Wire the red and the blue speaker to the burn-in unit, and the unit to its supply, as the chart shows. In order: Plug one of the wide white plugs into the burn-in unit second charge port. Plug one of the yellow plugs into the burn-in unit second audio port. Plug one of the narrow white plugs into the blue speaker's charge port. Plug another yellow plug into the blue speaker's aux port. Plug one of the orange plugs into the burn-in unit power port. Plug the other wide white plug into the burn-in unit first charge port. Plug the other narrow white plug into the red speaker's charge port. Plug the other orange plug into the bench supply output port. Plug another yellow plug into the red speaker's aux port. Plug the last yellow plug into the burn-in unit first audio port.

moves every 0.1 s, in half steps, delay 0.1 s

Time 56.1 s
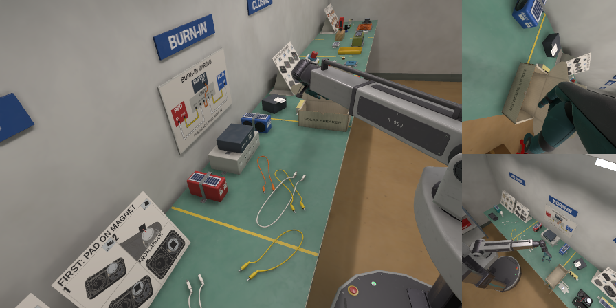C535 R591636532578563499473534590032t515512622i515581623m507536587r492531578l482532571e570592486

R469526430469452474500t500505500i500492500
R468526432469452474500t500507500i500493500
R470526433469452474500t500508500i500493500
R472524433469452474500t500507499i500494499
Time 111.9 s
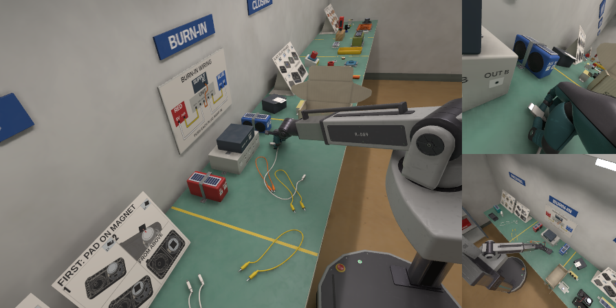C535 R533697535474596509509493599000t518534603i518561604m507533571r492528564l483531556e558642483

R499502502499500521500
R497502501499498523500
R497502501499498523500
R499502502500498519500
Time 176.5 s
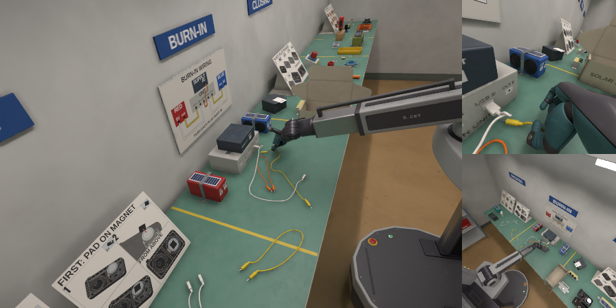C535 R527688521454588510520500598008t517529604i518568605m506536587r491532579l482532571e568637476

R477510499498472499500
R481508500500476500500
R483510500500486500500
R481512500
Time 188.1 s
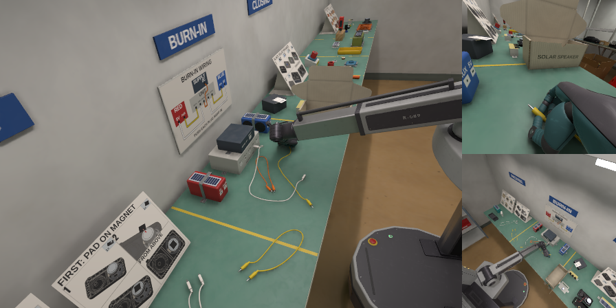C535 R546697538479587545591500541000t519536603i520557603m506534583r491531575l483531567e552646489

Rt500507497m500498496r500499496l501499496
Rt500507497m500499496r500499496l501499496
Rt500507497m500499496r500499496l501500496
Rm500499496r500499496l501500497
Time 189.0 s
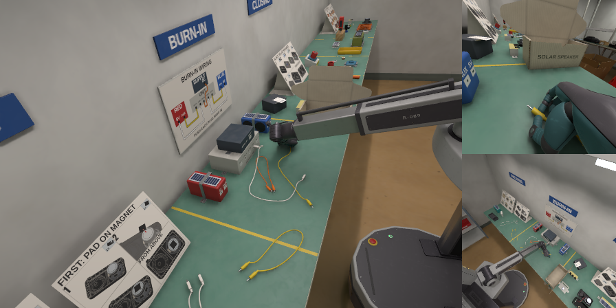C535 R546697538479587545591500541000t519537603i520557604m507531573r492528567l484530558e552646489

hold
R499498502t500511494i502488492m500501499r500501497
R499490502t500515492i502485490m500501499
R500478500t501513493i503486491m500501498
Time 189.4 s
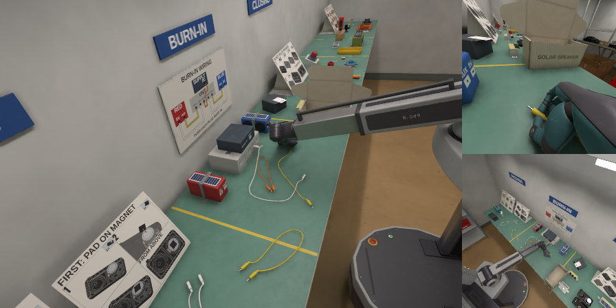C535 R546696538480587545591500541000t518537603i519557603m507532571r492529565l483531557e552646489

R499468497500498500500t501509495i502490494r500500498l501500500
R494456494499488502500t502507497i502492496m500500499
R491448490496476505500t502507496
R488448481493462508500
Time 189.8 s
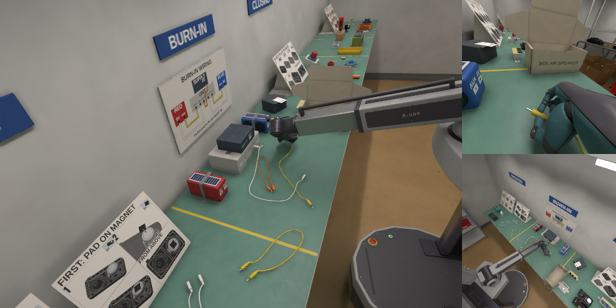C535 R545688537476587543589501546000t517537604i521557604m507533570r492529564l483531556e553640488

R483456475492452512500l500500501
R477472469491446514500t502508495i500491494
R471486467491442514500t502510494i500489493
R467502467491442514500t502511493i499488492
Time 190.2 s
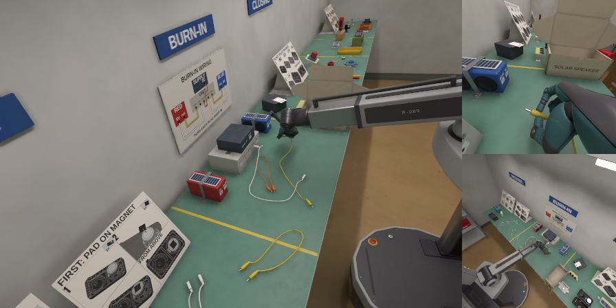C535 R539680529454586522562513578000t517537604i523556604m507533570r492529564l483531556e568628482

R463512472491444514500t502513492i499487491
R458520481491450514500t503514491i503485490
R454524493492458512500t503516490i503484488
R459524503494474506500
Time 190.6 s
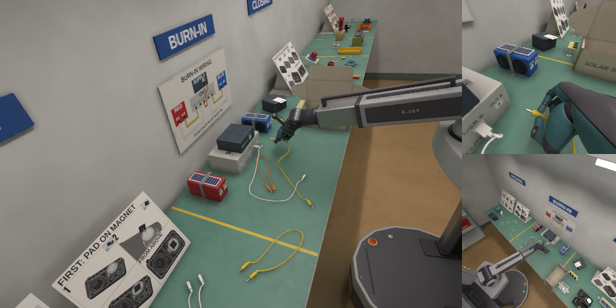C535 R531683524444583500532522592000t516537604i520556604m507533570r492529564l483531556e573630483

R468522506497488503500
R482514504499494502500
Rt503512493i502488492
R499500502t503507496i502492495l501500500
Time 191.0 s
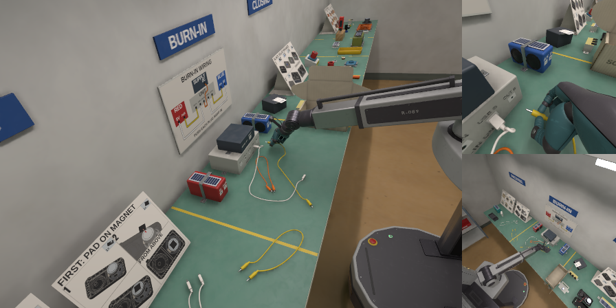C535 R526687524442581493522524594000t516537604i520556604m507533570r492529564l483531556e571633487

Ri501492495
hold
hold
hold
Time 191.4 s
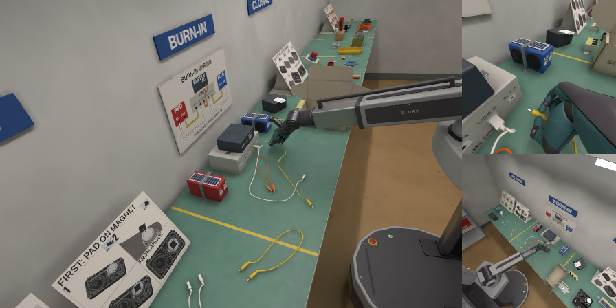C535 R526687525442581493522524594000t517537604i519557604m507533570r492529564l483531556e571633487

hold
R492502504497504497500
R487502508494508492500
R479500512490512486500
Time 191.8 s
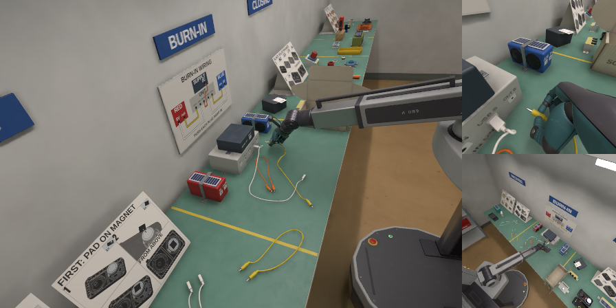C535 R525687525443582493525525594000t517537604i519557604m507533570r492529564l483531556e570633488

R475500512489512483500
R473502512489512483500
R475502512490512486500l500500501
R479502512493508489500
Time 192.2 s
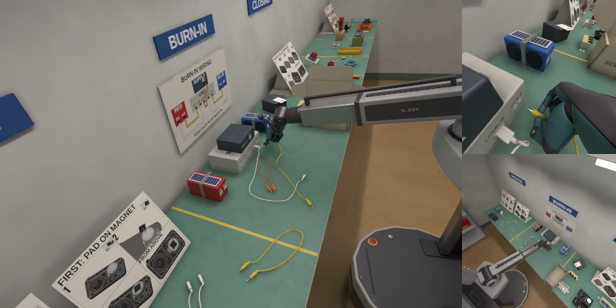C535 R520687528453588491537529588000t517537604i519557604m507533570r492529564l483531556e556630493

R484500509
R489500507
R492500504
R492500504
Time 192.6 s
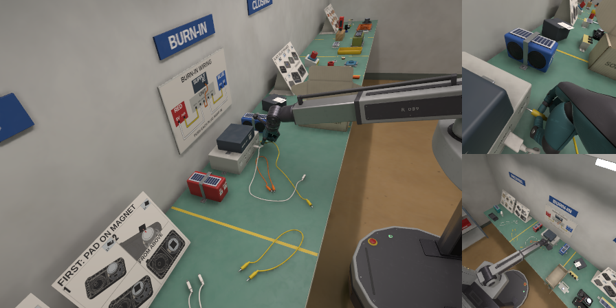C535 R517687529455589490539529587000t517537604i519557604m507533570r492529564l483531556e552630495

R492500504
R495500502
R497500503
R497500501
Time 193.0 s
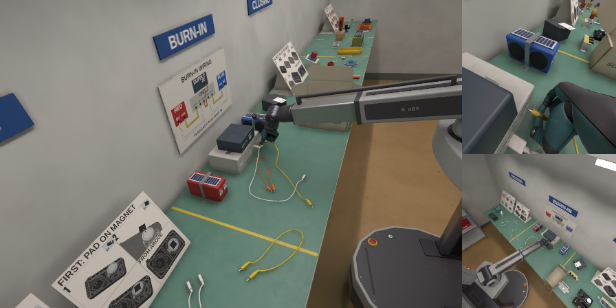C535 R516687530455589490539529587000t517537604i519557604m507533570r492529564l483531556e551630495

hold
hold
hold
R494500504
R490500505500502500500
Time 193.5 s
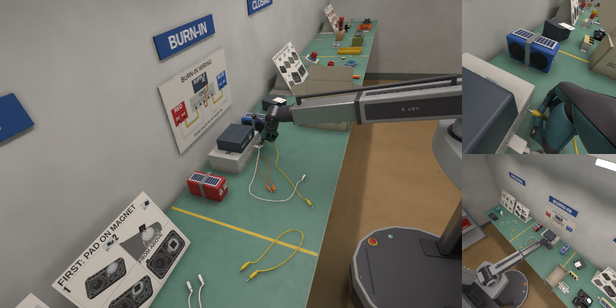C535 R516687530455589490539529587000t517537604i519557604m507533570r492529564l483531556e551630495

R490500505498502499500t502509495i502491494
R490500505498502499500t502510494i502489493
R490500505t503512493i503488492
Rt503513492i502487491
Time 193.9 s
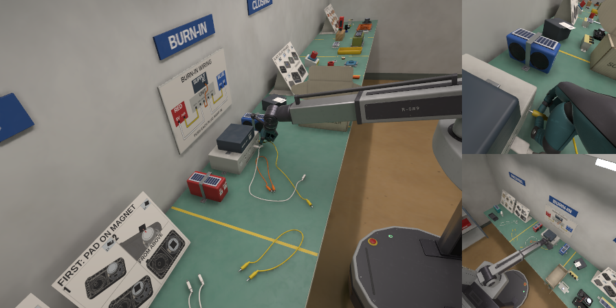C535 R515687531455589490540530586000t515537604i521557604m507533570r492529564l483531556e549630497

Rt504515491i502485490
Rt504516490i503484489
hold
Ri503485489
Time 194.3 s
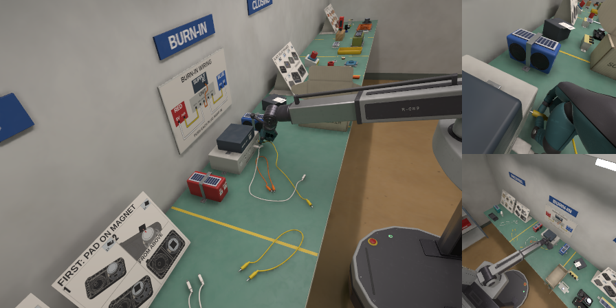C535 R515687531455589490541530586000t515537604i519556604m507533570r492529564l483531556e549630497

Rt504518488i503483487
R498502499498502499500t505519487i504482486
R499504497496506499500
Rt504514491i503488491m500500503r499500503l500500502
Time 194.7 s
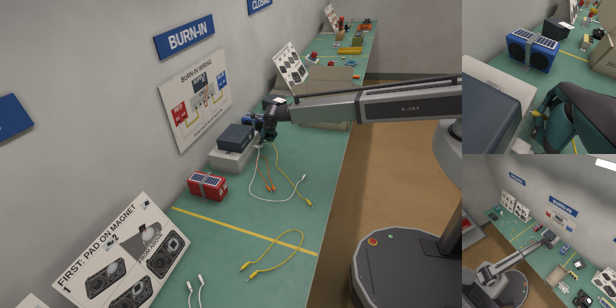C535 R515687530455589490543531585000t516537604i519556603m507533570r492529564l483531556e548630497

Rt503504498i501499498m500501509l500500505
Rt502495501i499507501m500501513r499501508l500501510
R500502500t502493502i499508502m499503513
Rt501493502i498507502
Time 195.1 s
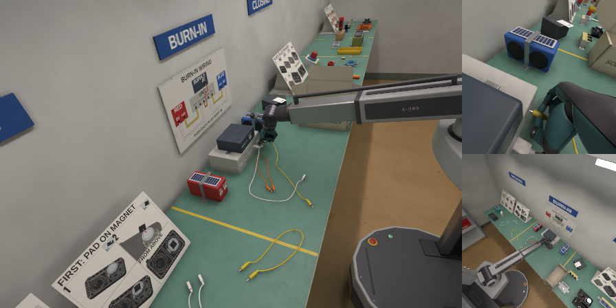C535 R515688530455589490543531585000t517534605i519561604m507534582r492530572l482531564e548630497

Rt500497499i499504501m500503504r500501503
Rt500500498i500501500m500501502r500501503l500501502
R500500500501500503500i500499500m500501501r500501503l500501502
R500500500504502508500r500501503l500501502
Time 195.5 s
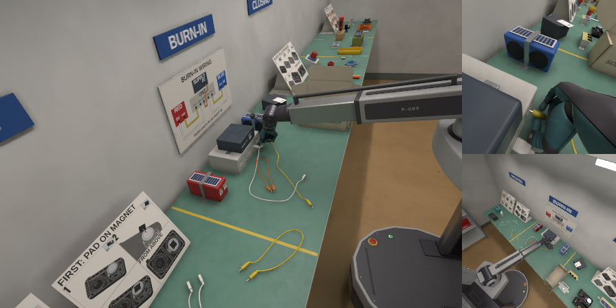C535 R515688530455589490543531585005t518531604i518565605m506536587r491531576l482532567e549630496

R500500500508506513500r500501503l500501502
R500502500511508517500r500501503l500500503
R501502498509506516500l500500503
R500502500505504510500
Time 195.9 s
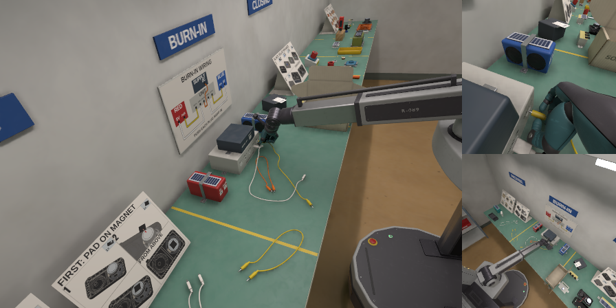C535 R514688530446584497543530585004t518531604i518564605m506536587r492532578l482533569e552632494

R497502501503502503500
Rr499500500
hold
R500500500t500501500i500498499
Rt500505500i501495499r500499499
hold
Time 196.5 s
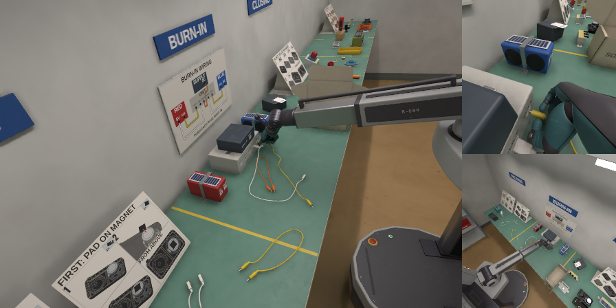C535 R514688530444583500544530585003t518532604i518563605m506536586r491532579l482532571e553633492

Ri501495499
Rt500501500i501495499
Rt500497500
Rt501505497i501493496m500499499r501500497l501500499
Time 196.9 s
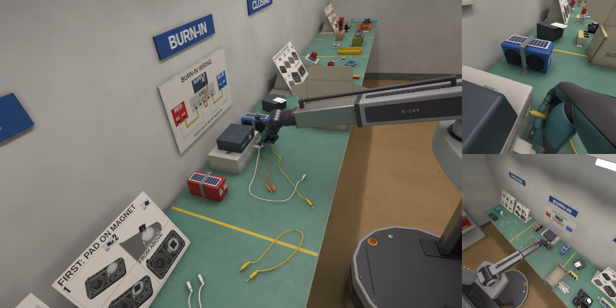C535 R514688530444583500544530585000t518535604i519558604m506536586r491531579l482532571e553633492

Rt502514492i503487490m500498496r501499496l501499496
Rt502521488i504483486r500499496l502499496
Ri504483487m500498496r500499496l502499496
Rm500498496r500499496l502500496
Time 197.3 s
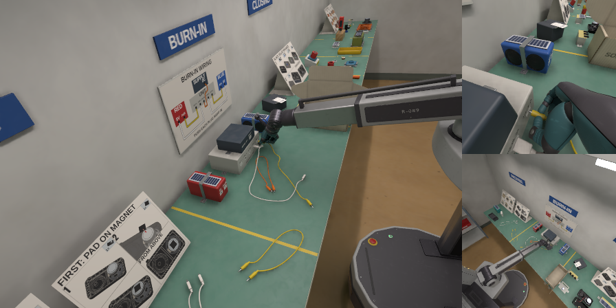C535 R514688530444583500544530585000t518536604i520554602m506535583r492530575l483531567e553633492

Rt503520486m500499496r500499496l501499496
Rm500499496r500499496l501499496
Rt503520486i504484488m500499496r500499496l500499496
Rm500499496r500499496
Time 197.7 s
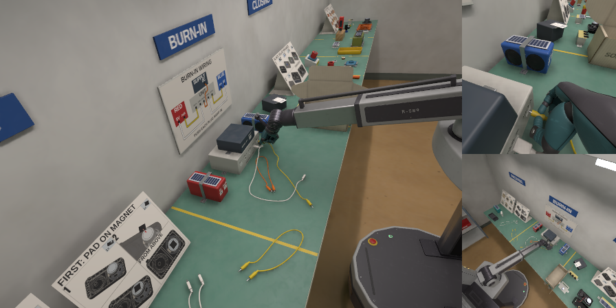C535 R514688530444583500544530585000t517537605i520555602m506533578r492529571l484530561e553633492

Rm500499496r500499496l500500498
R495502502496506501500t503520485i504483487m500499496r500499496l501501498
R492502504489516501500
R490500505485522499500m500500497r500500496l500501499
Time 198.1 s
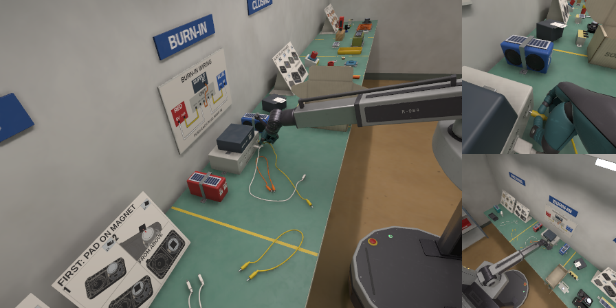C535 R514687530444583500546532583000t517537605i520555602m507532573r492528567l484531558e552632493

R487502506484522499500
R485504507487516500500
R482504509494508500500m500501498r500500497
R480504510
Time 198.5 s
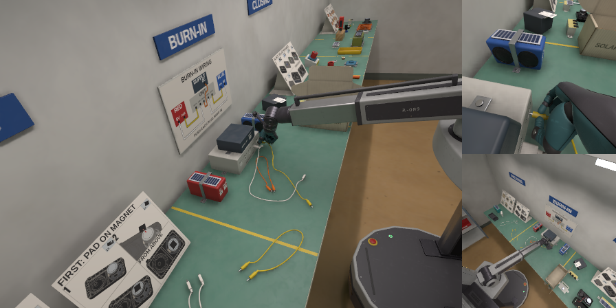C535 R514687531444583500557539573000t514538604i520555602m507532571r492529565l483531557e548631495

R480504510
R480504510
hold
hold
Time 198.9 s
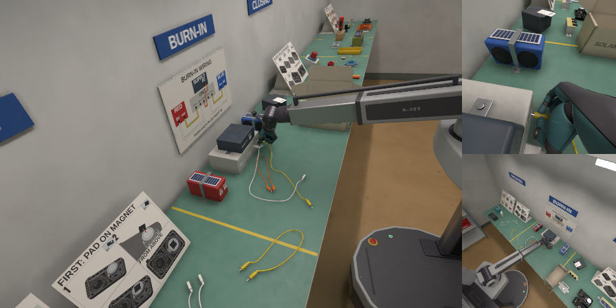C535 R513687531444583500558539572000t512539603i520555602m507533570r492529564l483531556e547631496

hold
hold
hold
hold
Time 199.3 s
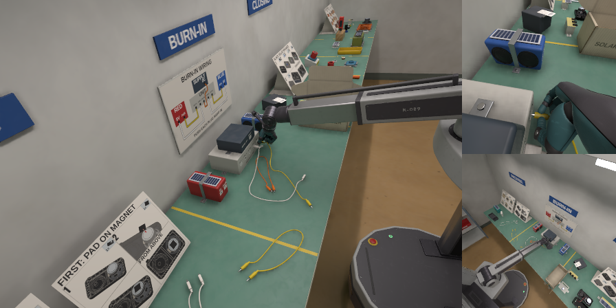C535 R513687531444583500558539572000t511539603i520555602m507533570r492528564l483531556e547631496

hold
hold
hold
hold
